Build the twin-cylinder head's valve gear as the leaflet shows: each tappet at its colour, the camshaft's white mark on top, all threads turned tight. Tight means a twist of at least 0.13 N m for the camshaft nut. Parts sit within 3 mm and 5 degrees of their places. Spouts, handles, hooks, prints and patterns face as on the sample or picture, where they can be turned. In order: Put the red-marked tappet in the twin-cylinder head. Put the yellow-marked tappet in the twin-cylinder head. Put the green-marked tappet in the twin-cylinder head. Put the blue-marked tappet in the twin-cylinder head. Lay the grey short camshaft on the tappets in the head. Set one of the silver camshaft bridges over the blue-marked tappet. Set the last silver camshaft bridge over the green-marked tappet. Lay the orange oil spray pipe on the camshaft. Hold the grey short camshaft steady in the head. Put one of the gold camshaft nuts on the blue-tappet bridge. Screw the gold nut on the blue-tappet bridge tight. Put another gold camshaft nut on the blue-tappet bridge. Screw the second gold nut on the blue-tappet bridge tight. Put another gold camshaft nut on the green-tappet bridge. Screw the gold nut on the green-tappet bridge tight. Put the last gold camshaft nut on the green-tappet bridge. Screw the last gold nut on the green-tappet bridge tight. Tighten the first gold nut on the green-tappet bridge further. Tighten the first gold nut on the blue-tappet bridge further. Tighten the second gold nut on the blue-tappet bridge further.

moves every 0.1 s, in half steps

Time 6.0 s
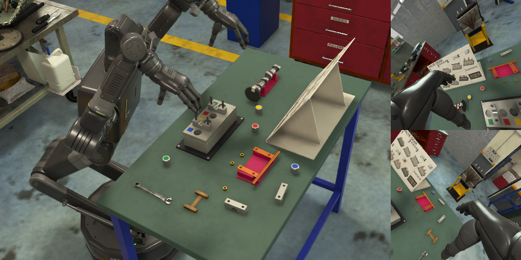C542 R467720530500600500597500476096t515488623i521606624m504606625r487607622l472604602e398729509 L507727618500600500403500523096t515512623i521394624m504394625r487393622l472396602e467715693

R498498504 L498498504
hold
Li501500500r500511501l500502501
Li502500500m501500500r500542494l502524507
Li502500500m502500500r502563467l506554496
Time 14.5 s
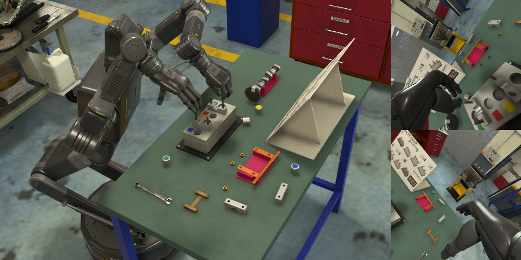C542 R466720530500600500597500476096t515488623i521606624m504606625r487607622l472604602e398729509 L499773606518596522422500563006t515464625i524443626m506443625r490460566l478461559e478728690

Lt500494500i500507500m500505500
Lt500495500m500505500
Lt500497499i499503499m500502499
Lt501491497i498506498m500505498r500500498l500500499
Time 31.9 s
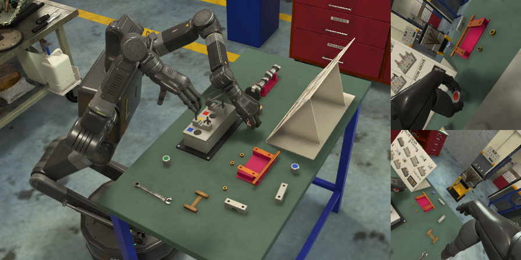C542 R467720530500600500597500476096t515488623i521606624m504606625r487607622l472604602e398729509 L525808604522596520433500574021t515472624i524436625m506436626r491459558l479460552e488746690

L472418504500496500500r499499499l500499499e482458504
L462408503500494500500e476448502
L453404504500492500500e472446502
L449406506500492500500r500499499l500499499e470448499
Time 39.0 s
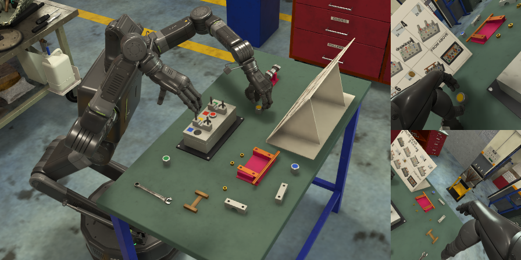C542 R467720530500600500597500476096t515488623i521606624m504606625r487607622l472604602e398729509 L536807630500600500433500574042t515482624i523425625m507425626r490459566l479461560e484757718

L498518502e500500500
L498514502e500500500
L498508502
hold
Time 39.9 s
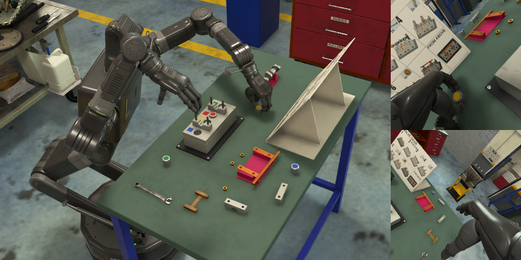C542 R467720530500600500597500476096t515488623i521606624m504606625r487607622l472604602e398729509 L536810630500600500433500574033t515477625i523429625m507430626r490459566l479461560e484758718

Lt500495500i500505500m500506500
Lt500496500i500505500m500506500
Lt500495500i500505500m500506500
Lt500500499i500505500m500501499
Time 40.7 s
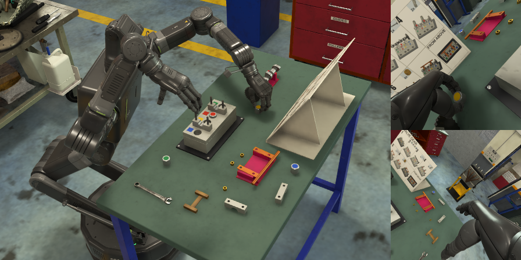C542 R467720530500600500597500476096t515488623i521606624m504606625r487607622l472604602e398729509 L536810630500600500433500574023t515474624i524436626m507436626r490459565l479461559e484758718

Li499504499m499506498l501500497
Lm499507497r500500497
Li499505498r500500497l501500497
hold
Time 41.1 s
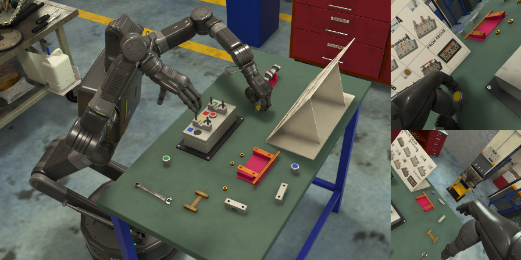C542 R467720530500600500597500476096t515488623i521606624m504606625r487607622l472604602e398729509 L536810630500600500433500574022t515473625i524436625m506436626r491460561l479461555e484758718

Lt501488497r499500497l500500498
Ll500500498
L498492500i499505499m500507497r500499497l500500498
L498482500t500487497l500499498
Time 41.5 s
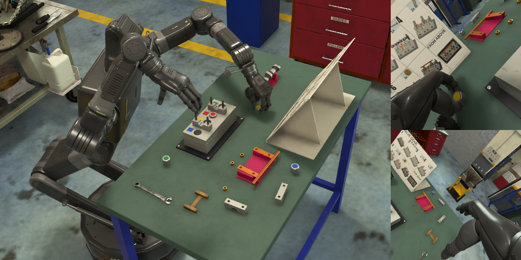C542 R467720530500600500597500476096t515488623i521606624m504606625r487607622l472604602e398729509 L536809630500600500433500574022t516473625i524436625m506436625r490459558l479460553e484758718

L490466495500498500500m500508497r500499498
L475448488500496500500r499499499l500499499
L460434478500492500500t501486496i499506498r499499499l500499499
L446426469500490500500t501485496m500509497e491454483
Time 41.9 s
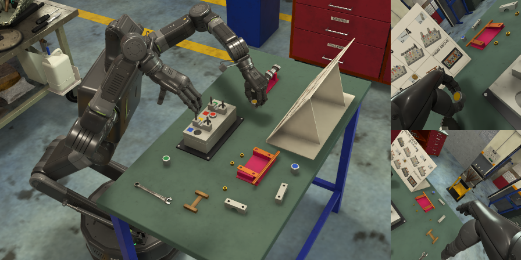C542 R467720530500600500597500476096t515488623i521606624m504606625r487607622l472604602e398729509 L531799626500600500430500572022t515473625i523436625m506436625r490458556l478459551e483753717

L439422465500488500500r500499499l500499499e490446479
L437422464500488500500e488444475
L439424465500488500500e486444471
L437426464500488500500
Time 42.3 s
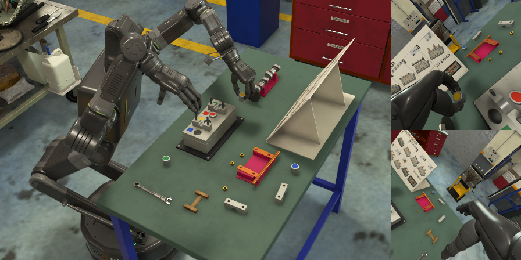C542 R467720530500600500597500476096t515488623i521606624m504606625r487607622l472604602e398729509 L518783618500600500424500565022t515473625i523436625m506436626r490457556l478458551e480741712

L433430462500486500500
L427440458500486500500
L422458455500486500500
L414476450500484502500e481450446
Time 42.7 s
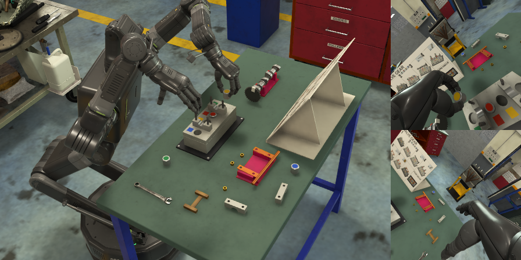C542 R467720530500600500597500476096t515488623i521606624m504606625r487607622l472604602e398729509 L502772609500600500418500557022t515473625i523436625m506436626r490457556l478458551e477731704

L412494450500482502500
L414508450500482500500
L429526460500486500500
L452550474500492500500
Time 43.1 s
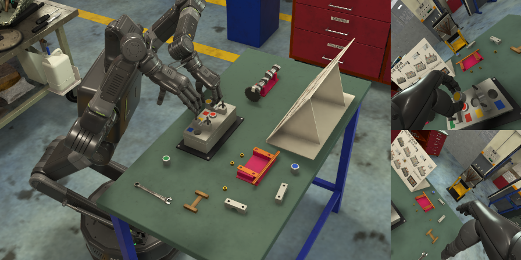C542 R466720530500600500597500476096t515488623i521606624m504606625r487607622l472604602e398729509 L486776598500600500412500547022t515473625i523436625m506436626r490457556l478458551e474722691

L477560490500496502500e506504472
L492556499
L496540502
L496530502
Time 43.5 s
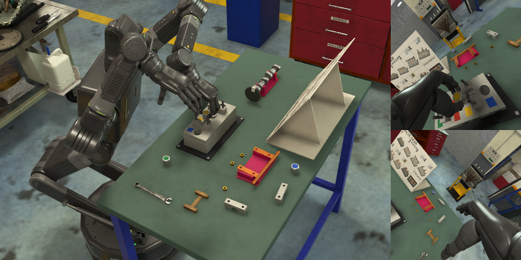C542 R467720530500600500597500476096t515488623i521606624m504606625r487607622l472604602e398729509 L484787597499600500411499546022t515473625i523436625m506436626r490457556l478458551e476724687

L498518502
L500512502
L500506502
L500502504
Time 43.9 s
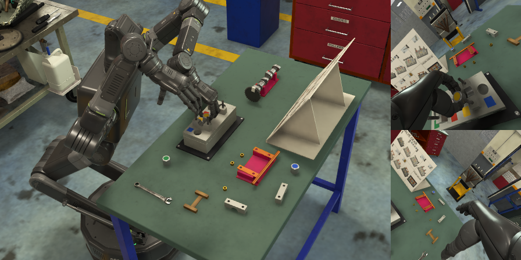C542 R467720530500600500597500476096t515488623i521606624m504606625r487607622l472604602e398729509 L484790597499600500411499546022t515473625i523436625m506436626r490457556l478458551e477725686

L500500504m499510496
L500500502498498498500
L498498502
L498498502500500500500
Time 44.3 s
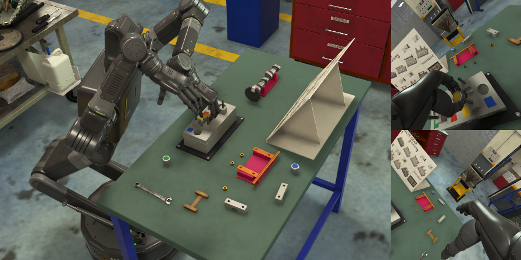C542 R467720530500600500597500476096t515488623i521606624m504606625r487607622l472604602e398729509 L484790597500600500411500545021t515473625i523436625m506437626r490457556l478458551e477725686

hold
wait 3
L498498504
hold
L500500504
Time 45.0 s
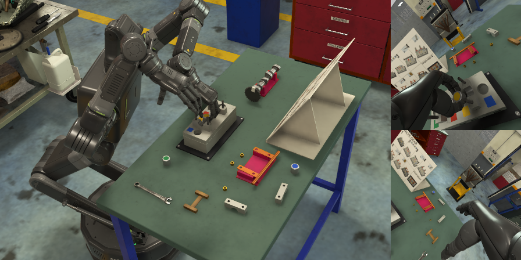C542 R467720530500600500597500476096t515488623i521606624m504606625r487607622l472604602e398729509 L484790598500600500411500546021t515473625i523436625m506437626r490457556l478458551e477725686

L500504502t500485496i499505499m500510495
L498506502
L498506502
L498506502
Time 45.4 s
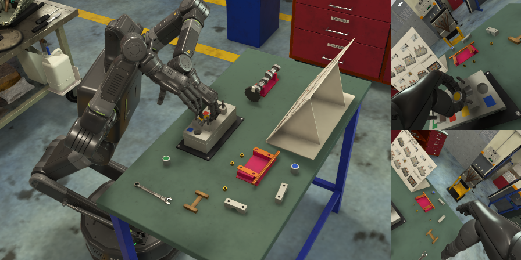C542 R467720530500600500597500476096t515488623i521606624m504606625r487607622l472604602e398729509 L484792598500600500411500545021t515473625i523436625m506437625r490457556l478458551e477726686

L498508502
L498508504
L498508504
L500506502
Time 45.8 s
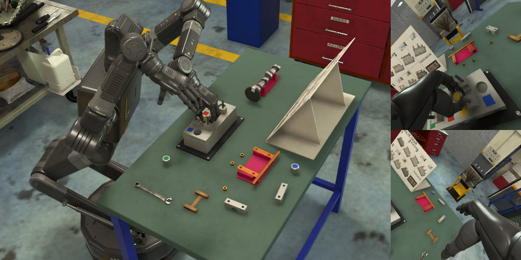C542 R467720530500600500597500476096t515488623i521606624m504606625r487607622l472604602e398729509 L484794598500600500411500545021t515473625i523436625m506437625r490457556l478458551e478727685

L498504502
hold
hold
Lt499486496
Rr500499500
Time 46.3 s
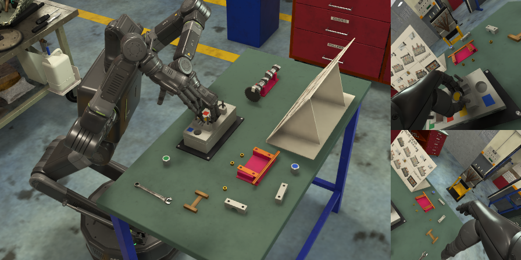C542 R467720530500600500597500476096t515488623i521606624m504606625r487607622l472604602e398729509 L484795598500600500411500545021t515473625i523436625m506437625r490457556l478458551e478727685

Ri501500500m501500500r500480501l501492504
Ri502500500m502500500r501448487l503463506
Ri502500500r502437457l507439486
Rr502458447l506447460
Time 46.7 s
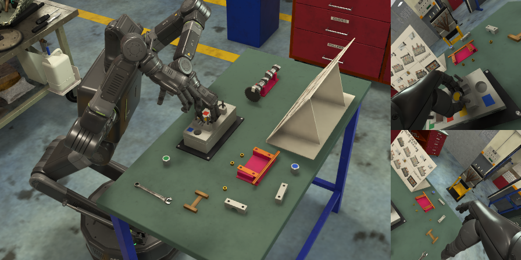C542 R467720530500600500597500476096t515488623i523605624m506606625r488554607l474565607e398729509 L484795598500600500411500545022t515473624i523436625m506437625r490457556l478458551e478727685

Rr502486461l505473456
Rr501499487l501496474
Rr500500498l500500491
Rr500500498 Lt500489497i500504499m500508497
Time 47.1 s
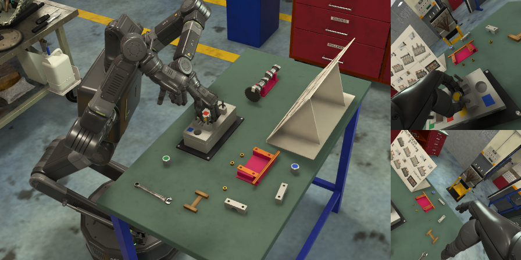C542 R467720530500600500597500476096t515488623i523606624m506606625r490540570l479539563e398729509 L484795598500600500411500546022t515473624i523436625m506436625r490457556l478458551e478727685

Rr500501497l500500498 Lt500496499i500501500m500503499
Rr500500498l500500498 Lt500501500i500499500m500499500
Rr500500498 L500496502t500501500i500499500m500499500
Rr500500499l500500498 L500494502t500502500i500498500m500498500
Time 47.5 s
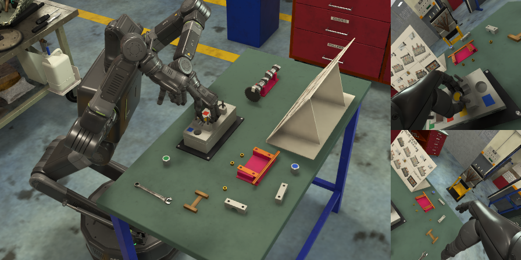C542 R467720530500600500597500476096t515488623i523606624m506606625r490540566l479539561e398729509 L484795598500600500411500546025t515475625i524434625m506435625r490457556l478458551e478727685

L500486502t500502500i500497500m500498500
L498476504t500505500i500495500m500494500r500501502l500501501
L498454504t500503500r500503503e483480507
L501432506i500497500r500502506l501502505
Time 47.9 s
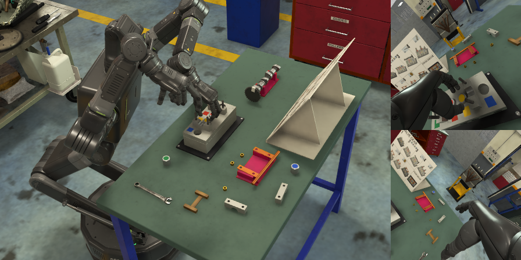C542 R467720530500600500597500476096t515488623i523606624m506606625r490540566l478539560e398729509 L484788598500600500411500546034t514478625i524430625m506429625r490460558l478459552e476725686

L512418519r500501504l501501503
L525420538r500500503l501501503
L541440562r500500502l500501504
L554466577r500500502e495514578
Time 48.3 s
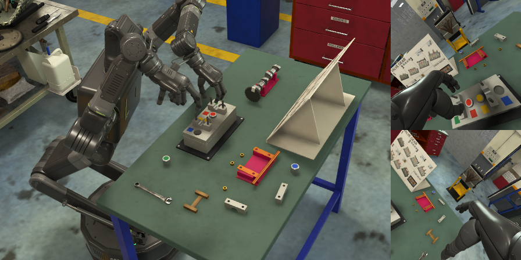C542 R466720530500600500597500476096t515488623i523606624m506606625r490540566l478539560e398729509 L491774607500600500411500546035t514478624i524429625m506428626r490460562l478461557e474723696

L559482583m501500500r500500502l500500504e495520580
L561484586r500500502l501500502
L559486585r500500502
L559488583r500500502
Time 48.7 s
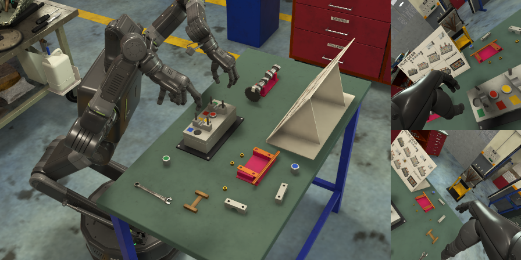C542 R467720530500600500597500476096t515488623i523606624m506606625r490540566l478539560e398729509 L504771625499600500411500546035t514478624i524429625m507428625r490460565l479461560e473729713

L559486583
L559484585e485530559
L559484585e481524553
L559486583
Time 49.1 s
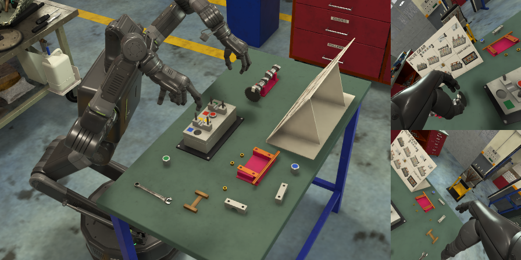C542 R467720530500600500597500476096t515488623i523606624m506606625r490540566l478539560e398729509 L517768643499600500411500546035t514478624i524429625m507428625r490460566l479461560e470736726

L559484583
L559486583
L555486579
L550488571500500498500e490512519
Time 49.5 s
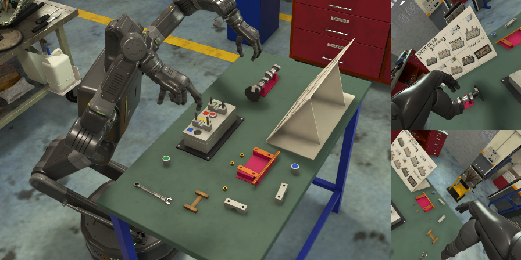C542 R467720530500600500597500476096t515488623i523606624m506606625r490540566l478539560e398729509 L529766660499600500411500546035t514478624i524429625m507428625r490460566l479461560e468742733

L541488560
L532490547
L521492532
L512496519
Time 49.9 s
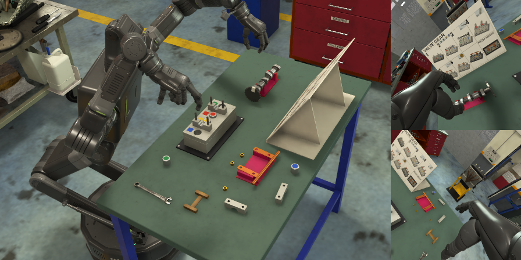C542 R467720530500600500597500476096t515488623i523606624m506606625r490540566l478539560e398729509 L536764669500600500411500546035t514478624i524429625m507428625r490460566l479461560e466744736

L503496508
L500498502
hold
L498498500
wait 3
L496498498
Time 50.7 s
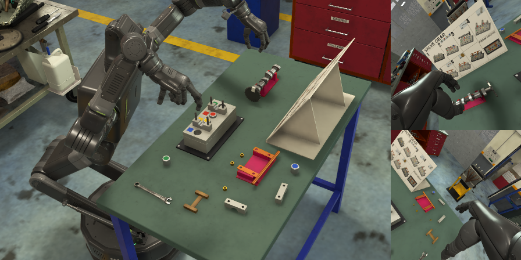C542 R467720530500600500597500476096t515488623i523606624m506606625r490540566l478539560e398729509 L536764669500600500411500546035t514478624i524429625m507428625r490460566l479461560e466744736

hold
hold
hold
R498498502
R501498508504500498500
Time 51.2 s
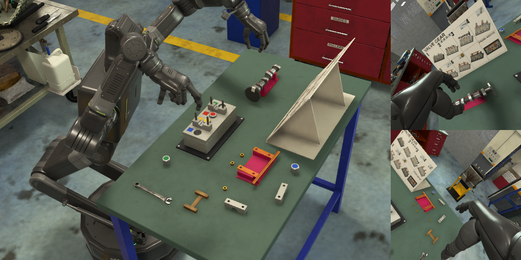C542 R467720530500600501597500476096t515488623i523606624m506606625r490540566l478539560e398729509 L536764669500600500411500546035t514478624i524429625m507428625r490460566l479461560e466744736

R508496521515498493500
R515492537525496490500e498502498
R517486554535494487500e496502498
R518478568545494486500e496502498
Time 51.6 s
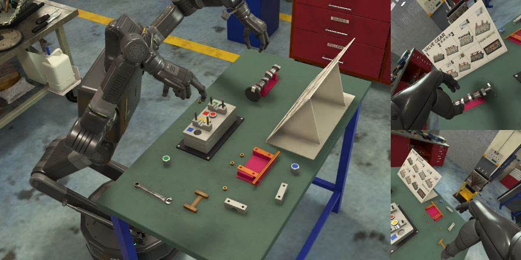C542 R471718540507598521598497479096t515488623i523606624m506606625r490540566l478539560e398729508 L536764669500600500411500546035t514478624i524429625m507428625r490460566l479461560e466744736

R517470580560494485500e496506496 L498498502
R514454592571494486500e497508494
R506438597583494491500e497508494
R496418596595494498500e497508494
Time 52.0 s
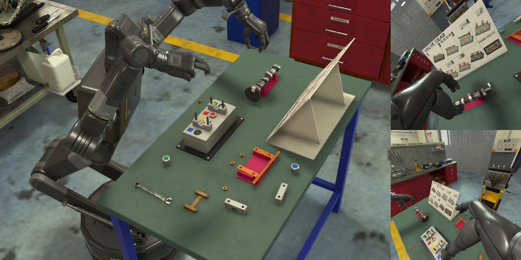C542 R473706562511572569598501483096t515488623i523606624m506606625r490540566l478539560e397730507 L536764669500600500411500546035t514478624i524429625m507428625r490460566l479461560e466744736

R487400585604494505500e495510494
R482382569613492514500e495514492
R478370544618490524500e495512492
R476360518624488533500e495512492
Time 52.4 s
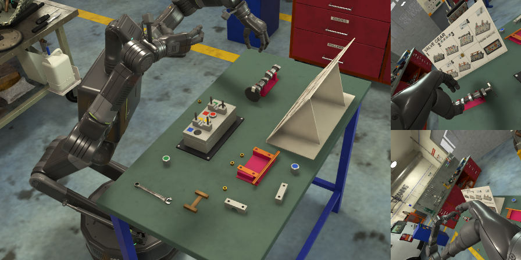C542 R469679576501500600597524499096t515488623i523606624m506606625r490540566l478539560e396732506 L536764669500600500411500546035t514478624i524429625m507428625r490460566l479461560e466744736

R479362488623484539500e495512492
R488372457621480545500e495510494
R498386432618478548500e495512494
R507408416612476548500e499514492
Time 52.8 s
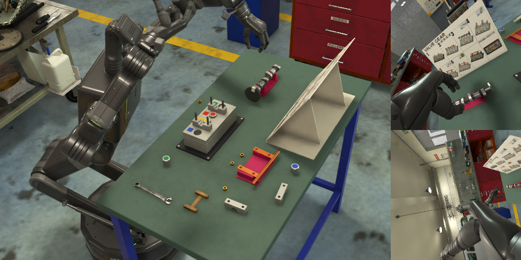C542 R468650564503424565583539541096t515488623i523606624m506606625r490540566l478539560e395734505 L536764669500600500411500546035t514478624i524429625m507428625r490460566l479461560e466744736

R516432409606474547500e497512492
R522454408597474545500e495508494
R526474412587476540500e496508496
R527488420575478535500
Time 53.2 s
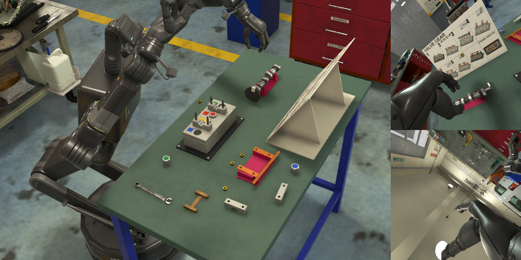C542 R474641543525403507561521576096t515488623i523606624m506606625r490540566l478539560e394736504 L536764669500600500411500546035t514478624i524429625m507428625r490460566l479461560e466744736

R526498436562480529500
R520502452548484522500
R513504467535490517500
R506504480519494510500
